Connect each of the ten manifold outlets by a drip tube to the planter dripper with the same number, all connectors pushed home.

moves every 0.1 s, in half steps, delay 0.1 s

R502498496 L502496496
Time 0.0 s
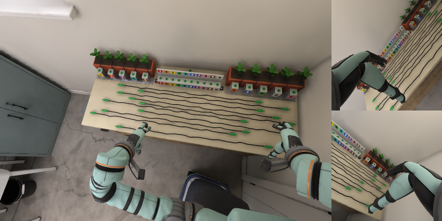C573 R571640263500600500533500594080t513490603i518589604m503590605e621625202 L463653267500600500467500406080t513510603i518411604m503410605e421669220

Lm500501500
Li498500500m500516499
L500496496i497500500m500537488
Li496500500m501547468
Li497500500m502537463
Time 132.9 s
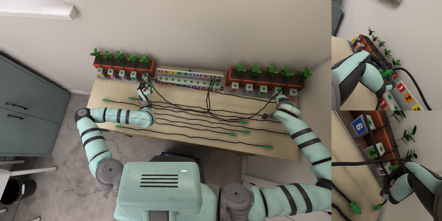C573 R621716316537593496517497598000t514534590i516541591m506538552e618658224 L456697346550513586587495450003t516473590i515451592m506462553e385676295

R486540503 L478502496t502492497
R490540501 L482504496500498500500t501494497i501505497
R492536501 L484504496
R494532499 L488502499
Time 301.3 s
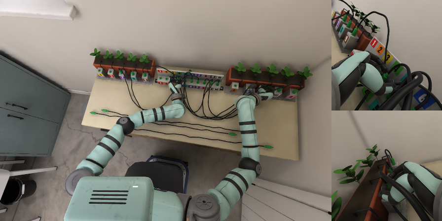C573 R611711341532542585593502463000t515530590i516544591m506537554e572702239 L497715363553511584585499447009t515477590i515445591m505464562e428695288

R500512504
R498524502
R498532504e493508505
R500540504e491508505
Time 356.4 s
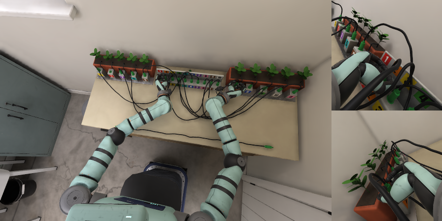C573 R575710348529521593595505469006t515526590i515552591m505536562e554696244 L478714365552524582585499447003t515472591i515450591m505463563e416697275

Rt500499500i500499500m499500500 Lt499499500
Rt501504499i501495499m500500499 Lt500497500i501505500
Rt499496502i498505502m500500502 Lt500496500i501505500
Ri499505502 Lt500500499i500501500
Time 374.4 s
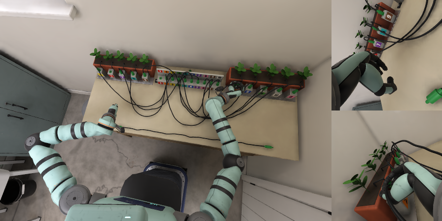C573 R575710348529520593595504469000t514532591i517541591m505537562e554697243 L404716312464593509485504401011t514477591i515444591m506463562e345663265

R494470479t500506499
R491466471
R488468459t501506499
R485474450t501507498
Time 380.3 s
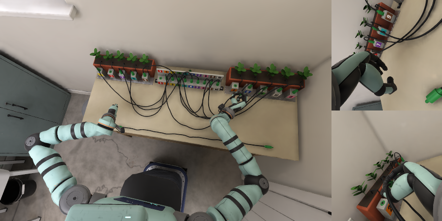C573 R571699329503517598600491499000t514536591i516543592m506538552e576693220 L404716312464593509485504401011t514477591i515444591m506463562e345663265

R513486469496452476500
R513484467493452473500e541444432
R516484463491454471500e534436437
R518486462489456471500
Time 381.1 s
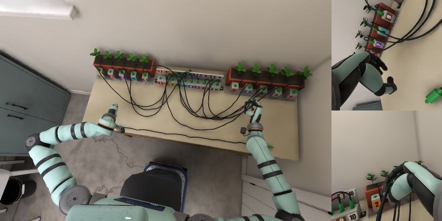C573 R576695312454545577567461563000t514536591i516543592m506538552e589668193 L405716312464593509485504401011t514477591i515444591m506463562e345663265

R511496453473466465500
R507502452471470465500
R503506452469472465500
R497510451467474465500
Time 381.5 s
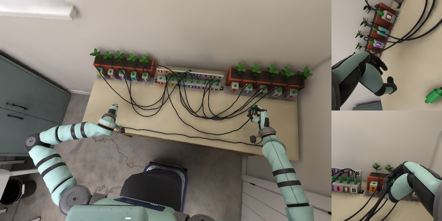C573 R578697302454571553539462584000t514536591i516543592m506538552e588656188 L405715312464593509485504401011t514477591i515444591m506463562e345663265

R493518453468476463500
R490524455468480463500
R486532456466484462500
R480538460466488460500
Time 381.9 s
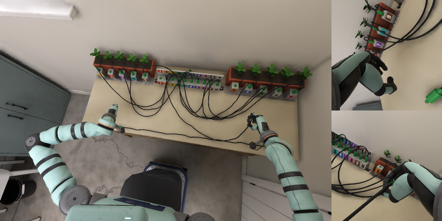C573 R577702292469590530519475595000t514536591i516543592m506538552e587649187 L405716312464593509485504401011t514477591i515444591m506463562e345663265

R477544466468492457500
R475548471472496455500
R474548479477502451500
R475544485481508450500e508546537
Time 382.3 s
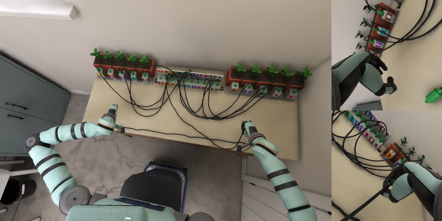C573 R573714285499600507509493599000t514536591i516543592m506538552e587649188 L405715312464593509485504401011t514477591i515444591m506463562e345663265

R481536490488512455500
R487528493494512461500
R490520497497510470500
R494512497498508480500
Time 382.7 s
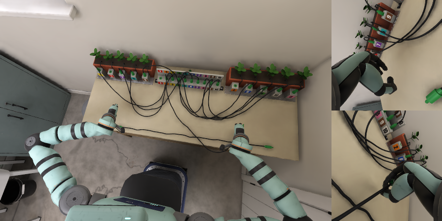C573 R570722283533594498516497599000t514536591i516543592m506538552e588660198 L405716312464593509485504401011t514477591i515444591m506463562e345663265

R498504498499504490500
hold
hold
hold
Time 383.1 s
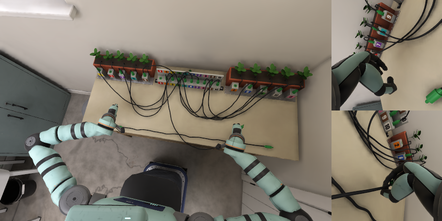C573 R570723283537593497518496598000t514536591i516543592m506538552e588661200 L405716312464593509485504401011t514477591i515444591m506463562e345663265

hold
R498498498
hold
R498498498
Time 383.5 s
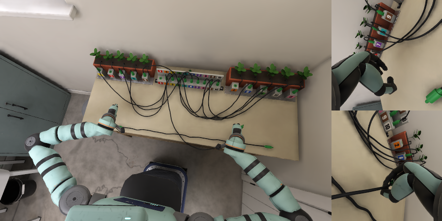C573 R570723283537593497518496598000t514536591i516543592m506538552e588662200 L405716312464593509485504401011t514477591i515444591m506463562e345663265

hold
hold
hold
hold
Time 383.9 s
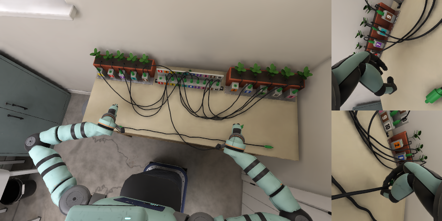C573 R570723283537593497518496598000t514536591i516543592m506538552e588662200 L405716312464593509485504401011t514477591i515444591m506463562e345663265

hold
hold
hold
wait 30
R512496499
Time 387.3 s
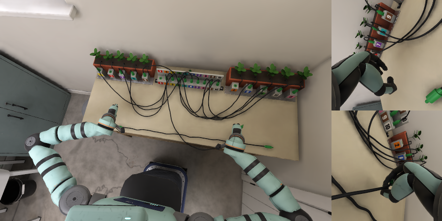C573 R570723283537593497518496598000t514536591i516543592m506538552e588662200 L405716312464593509485504401011t514477591i515444591m506463562e345663265

R530494499
R546496499
R560500500
R568504503
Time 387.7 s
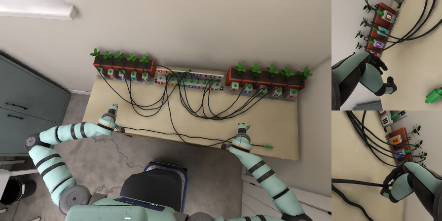C573 R580723283537593497518497598000t514536591i516543592m506538552e588659196 L405716312464593509485504401011t514477591i515444591m506463562e345663265

R568508503500500498500
R566514501
R562518500
R548522501
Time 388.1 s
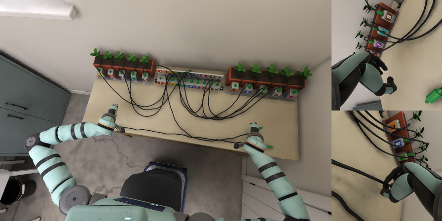C573 R595727284538593496518497598000t514536591i516543592m506538552e588659194 L405716312464593509485504401011t514477591i515444591m506463562e345663265

R534522499
R522518498
R510514499
R502506498
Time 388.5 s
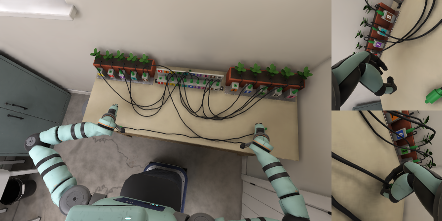C573 R601732284538593496518497598000t514536591i516543592m506538552e588662195 L405715312464593509485504401011t514477591i515444591m506463562e345663265

hold
R498496498500500500500
hold
hold
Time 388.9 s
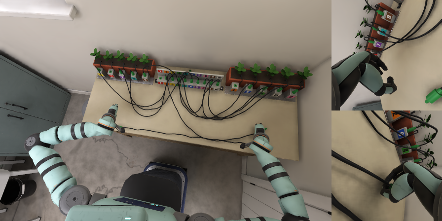C573 R601732284538593496518497598000t514536591i516543592m506538552e588662195 L405715312464593509485504401011t514477591i515444591m506463562e345663265

hold
hold
hold
hold
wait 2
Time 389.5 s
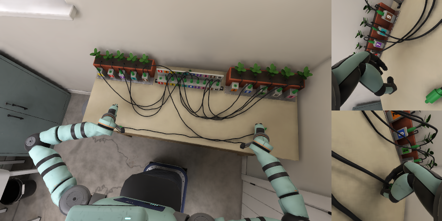C573 R601732284538593496518497598000t514536591i516543592m506538552e588662195 L405716312464593509485504401011t514477591i515444591m506463562e345663265

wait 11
R498500498t503513491i503487490m500500501
R498502498t502504495i501496495m500499504
R500502498t501492500i499509499m500500505
Rt500485501i498516500m500499508
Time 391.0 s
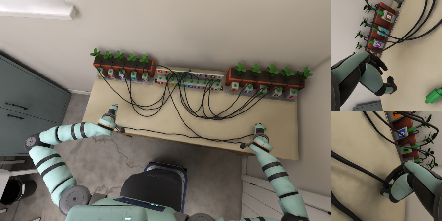C573 R601733284538593496518497598000t514535590i516543591m506537555e588662195 L405716312464593509485504401011t514477591i515444591m506463562e345663265

R498498500t500485502
hold
Rt500496499m500500502
hold
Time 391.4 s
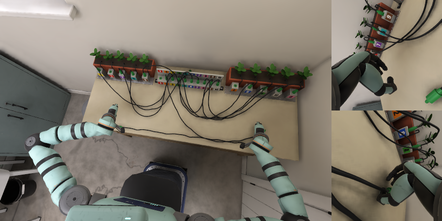C573 R601733284538593496518497598013t514521592i514558592m506537561e588663195 L405715312464593509485504401011t514477591i515444591m506463562e345663265

hold
R498498498
hold
hold
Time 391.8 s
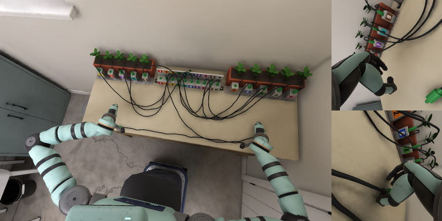C573 R601733284538593496518497598014t514520591i514558592m506537562e588663195 L405715312464593509485504401011t514477591i515444591m506463562e345663265

R498496498
hold
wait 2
R498492500t500497500i500503500
R500486502t499492500i499508499
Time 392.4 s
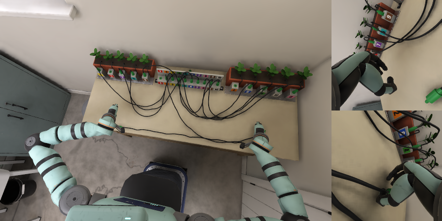C573 R601733284538593496518497598015t514520591i514558592m506537562e588662195 L405716312464593509485504401011t514477591i515444591m506463562e345663265

R500484504t499488503i499513503
R500484504t499486507i499515508
R500486504
R500488504
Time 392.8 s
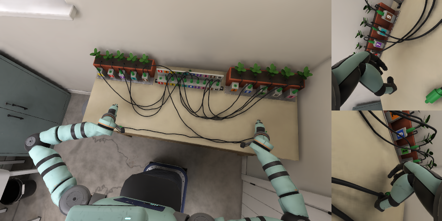C573 R601731285538593497517497598035t513507595i513574597m506537562e588662196 L405716312464593509485504401011t514477591i515444591m506463562e345663265

R500488504t500496502
R500490504
R500490504
R500492502
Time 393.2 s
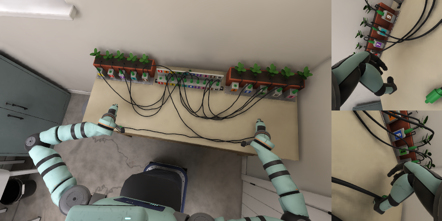C573 R601729287538593496518497598042t513502598i513576599m506537562e588662196 L405716312464593509485504401011t514477591i515444591m506463562e345663265

R500492500
hold
hold
R497496494
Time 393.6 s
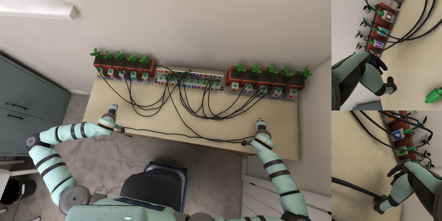C573 R601728287538593496518497598042t513502598i513576599m506537562e588661197 L405715312464593509485504401011t514477591i515444591m506463562e345663265

R497496492
R497496490
hold
hold
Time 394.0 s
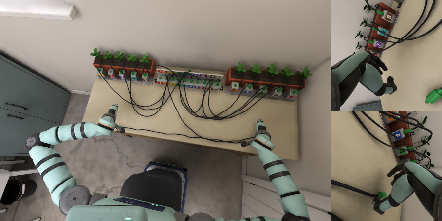C573 R601728286538593496518497598042t513502598i513576599m506537562e588661195 L405715312464593509485504401011t514477591i515444591m506463562e345663265

hold
hold
hold
hold
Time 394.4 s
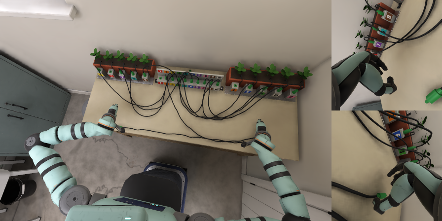C573 R601728286538593496518497598042t513502598i513576599m506537562e588661195 L405716312464593509485504401011t514477591i515444591m506463562e345663265

hold
hold
hold
hold
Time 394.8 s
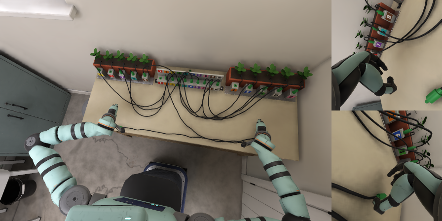C573 R601728286538593496518497598042t513502598i513576599m506537562e588661195 L405715312464593509485504401011t514477591i515444591m506463562e345663265

hold
hold
hold
hold
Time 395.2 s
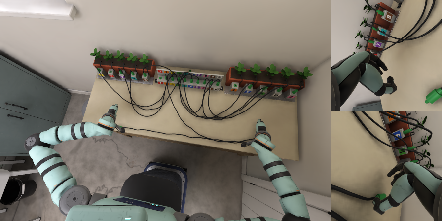C573 R601728286538593496518497598042t513502598i513576599m506537562e588661195 L405716312464593509485504401011t514477591i515444591m506463562e345663265

hold
hold
hold
R503492494500486500500t500502498i500498497
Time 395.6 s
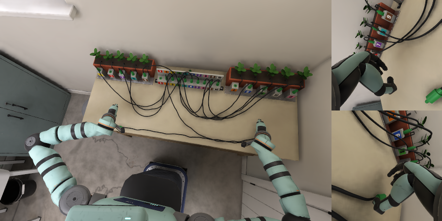C573 R601728286538593496518497598042t513502598i513576599m506537562e588661195 L405716312464593509485504401011t514477591i515444591m506463562e345663265

R507486491500472500500t500508493i500492492
R509484489500466500500t500512492i500488492
R509486489500466500500t500511494i501489495
R509488489500464500500t500509497i501490498
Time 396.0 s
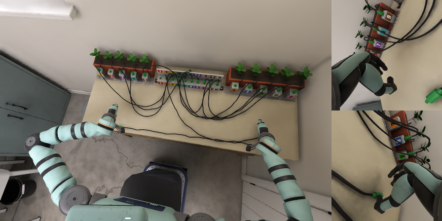C573 R603726284538593504497497600028t513511592i513567592m506537562e588656191 L405715312464593509485504401011t514477591i515444591m506463562e345663265

R509492489500464502500t501511499i501495500
R511492489500464500500i500495500
R511490489500466500500t501504500i500499500
R509492491500468500500t500497500i501496499m500500499
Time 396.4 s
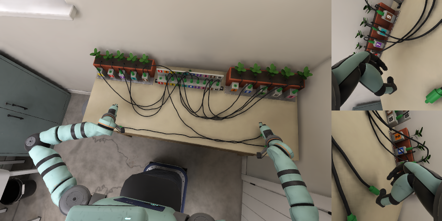C573 R605725283535593514471497596013t514522590i514559591m506537562e588653189 L405716312464593509485504401011t514477591i515444591m506463562e345663265

R507496493500472500500i500498500m499500500
R503496494500478500500t500501500i500498500
R500494496500484500500m500500501
R500494496t500502500i500499500
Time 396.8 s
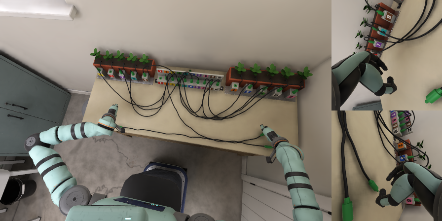C573 R607725282531593520454497588014t514520591i514557591m505537562e588655189 L405715312464593509485504401011t514477591i515444591m506463562e345663265

Rt500505498i501493498m500500499
Rt500501500i500499500m500500501
Rt500503499i500497499m500500499
Rt500499501i499503501m500500501
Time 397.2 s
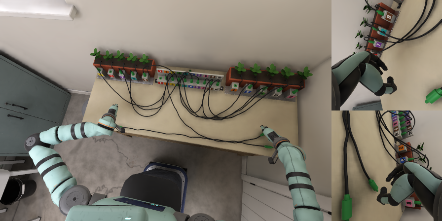C573 R607724282531593520452497588008t514524590i515554591m505536562e588655188 L405715312464593509485504401011t514477591i515444591m506463562e345663265

hold
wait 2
R498494498
hold
hold
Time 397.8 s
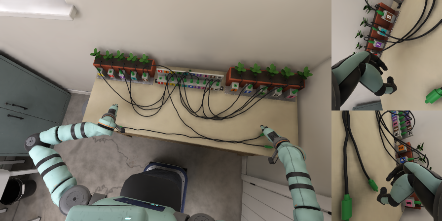C573 R607724282531593520452497588010t514523590i514556591m505536563e588655188 L405715312464593509485504401011t514477591i515444591m506463562e345663265

hold
R496518498502496500500
R496538498
R498540498500498498500e503524514
R498528498e501516510
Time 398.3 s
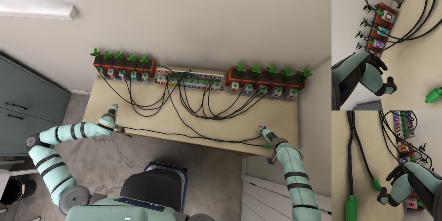C573 R607730282531593522450496587010t514523590i514556591m505536563e589659190 L405715312464593509485504401011t514477591i515444591m506463562e345663265

R496516498e501512508
R498506498t500503500i500497500
Rt501505500i501495500
hold
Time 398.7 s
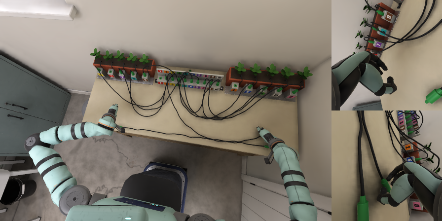C573 R607734282531593522450497587009t514524590i515555591m505536563e589660190 L405715312464593509485504401011t514477591i515444591m506463562e345663265

R498496498i500495500
Ri500495500
Rt500500499i500498499m500500499
Rt500505497i501494496m500500498
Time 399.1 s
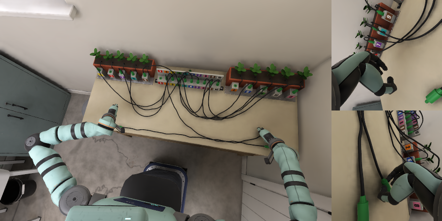C573 R606734282531593522450497587004t515527591i515550592m505536563e589660190 L405715312464593509485504401011t514477591i515444591m506463562e345663265

Rt501511494i502490493m500500497
Rt501512494i502489494m500500497
Rt501513494i502487494m500500497
Rm500500497
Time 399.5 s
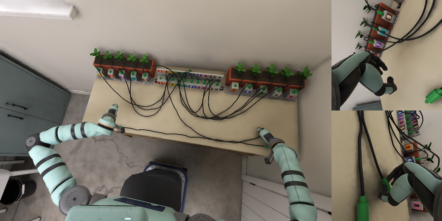C573 R607734282531593522450497587002t515528590i515549591m505536559e589660190 L405715312464593509485504401011t514477591i515444591m506463562e345663265

Ri502487493
Rt502512494m500500497
R498498498
R498496498502500500500
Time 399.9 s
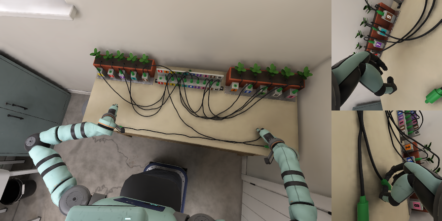C573 R606734282531593522450497587001t513529589i517549592m505537556e589660190 L405715312464593509485504401011t514477591i515444591m506463562e345663265

R498486498506508505500t504512494m500500498
R498476500511516507500
R494464501517524512500
R489452505523528516500m500501499
